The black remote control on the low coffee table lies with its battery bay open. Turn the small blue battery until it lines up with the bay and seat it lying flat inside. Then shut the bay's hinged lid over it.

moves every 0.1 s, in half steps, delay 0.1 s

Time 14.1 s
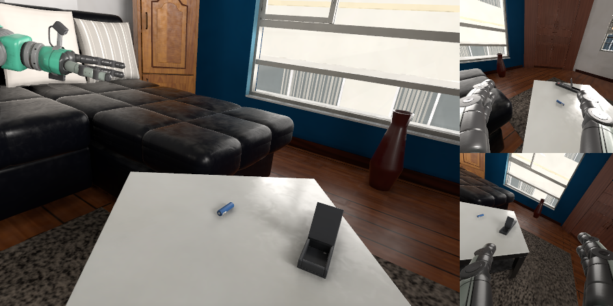C522 R545523265540528587587458473126t500425646i512574647m488574647e520441193 L430529428598515514514497401126t500575645i512426647m488426647e347457410

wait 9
L502502499502500500500t500499500i500501500m500501500
L512508495506500508500t500494500i500506500m500506500
L523516489515498516500t500488500i500512500m500512500
L537524482525498524500t500489500i500512500m500512500
L544530478532500530500t500491500i500511500m500511500
L546532478537504535500t500493500i500511500m500511500
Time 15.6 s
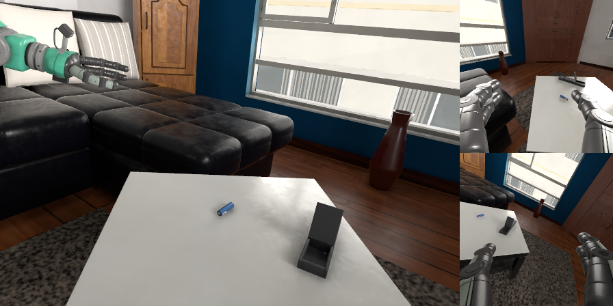C522 R545523265540528587587458473126t500425646i512574647m488574647e520441193 L435533426595525517515512402107t500563646i512439647m488439647e358453408

L544530478538506538500t500494500i500511500m500511500
L544526480538506538500t500494500i500511500m500511500
L544526480538508540500t500493500i500511497m500511497
L542528477536512539500t500493499i500511492m500511492
L540528479536514537500t500492499i500512486m500512486
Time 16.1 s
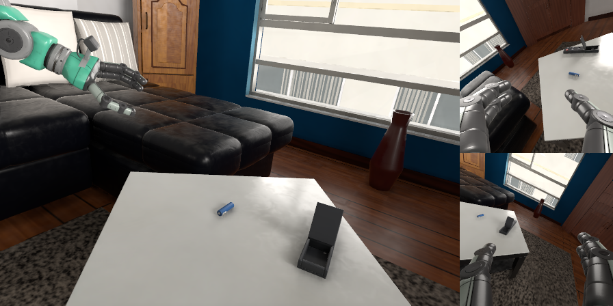C522 R545523265540528587587458473126t500425646i512574647m488574647e520441193 L446541420584548525500547412080t500553646i512456645m488456645e381444401

L541524481537516535500t500491497i500512487m500512487
L541524481536518537500t500491494i500511492m500511492
L541524481534520537500t500491491i500511497m500511497
L541524481535522535500t500488487i500506499m500506499
L540526481533524535500t500489489i500506499m500506499
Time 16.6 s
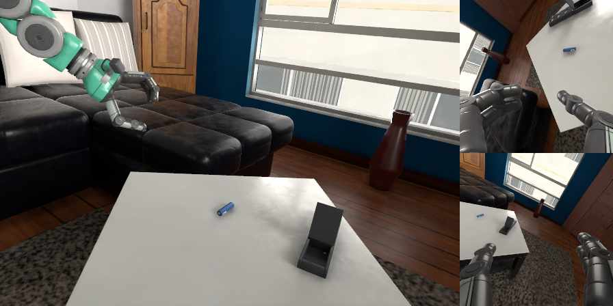C522 R545523265540528587587458473126t500425646i512574647m488574647e520441193 L455547416573562529472566430050t500540640i512473631m488473631e399441394

L540526479531526536500t500492494
L541526481529528534500t500494498
L542526479529530534500t500495500
L542528479527532533500t500494500
L540528479525534535500i500501500m500501500
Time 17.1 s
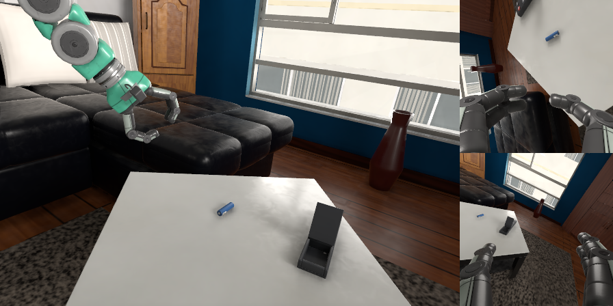C522 R545523265540528587587458473126t500425646i512574647m488574647e520441193 L466554411560573532438568461031t500526629i512479630m488479630e420440381

L541528481521536532500t500498500
L545528482519538531500i500502500m500502500
L544532480517540531500i500500501m500500501
L547530476516542528500i500499500m500499500
L545536476512544529500i500499500m500499500
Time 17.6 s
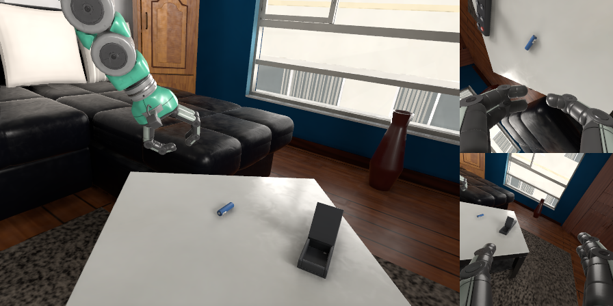C522 R545523265541528587587458473126t500425646i512574647m488574647e520441193 L477563406548583529414550498025t500522629i512480631m488480631e432444373

L547536482510542527500e512536501
L543532485507538524500e492544506
L537528484504532519500e488544509
L536528480500530516500e494546509
L543538481500534518500e505560512
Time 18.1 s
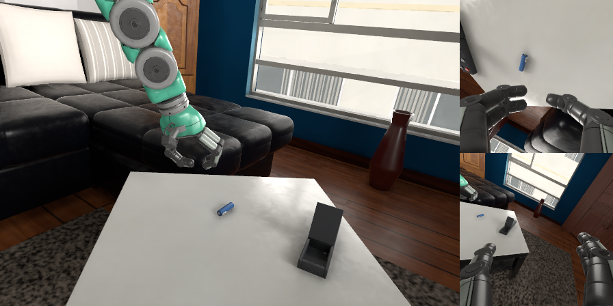C522 R545523265541528587587458473126t500425646i512574647m488574647e520441193 L489572400535592520410527535026t500523629i512479631m488479631e435455373

L554548480499538520500e521576507
R500500500 L552550481498532516500e531574497
L540542489498520508500e533556491
L524528493e525528491
L507516496502502500500e516508492
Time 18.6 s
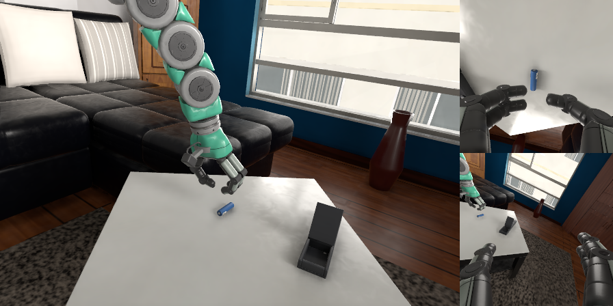C522 R545522265541528587587458473126t500425646i512574647m488574647e520441193 L499582397526596511419516556026t500523629i512479631m488479631e440470374

Le509496496
R500500500
L499500498500500500500
hold
L500502500
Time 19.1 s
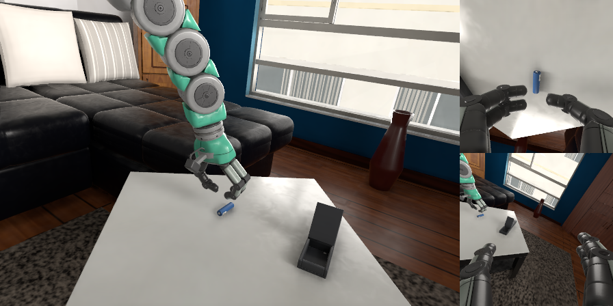C522 R545522265540528587587458473126t500425646i512574647m488574647e520441193 L500584396526596511419516557026t500523629i512479631m488479631e442471373

L506516499e509516498
L513534499e516534493
L513546499e517546490
L510548500500500500500e515550487
L510538502e513538489
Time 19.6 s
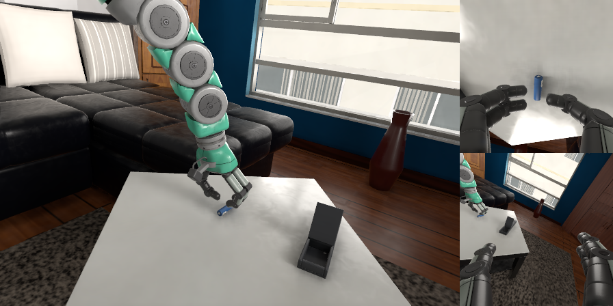C522 R545522265540528587587458473126t500425646i512574647m488574647e520441193 L502591396526596510419516557026t500523629i512479631m488479631e445480371

L504530501e509528490
L500516502e506514493
L500508500e505506495
Lt500501503
hold
